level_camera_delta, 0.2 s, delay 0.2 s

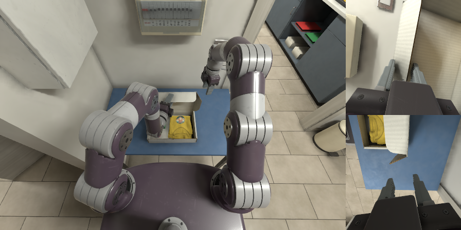R 187 608 548, -1 100 1, -22 -1 98, 43. L -12 662 523, 35 9 93, 1 99 -10, 38. Base. Head 0 58. Camera 912, 0 85 53, 100 0 0

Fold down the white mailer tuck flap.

R500501502500500500500 L499510500495500501494 B500500500
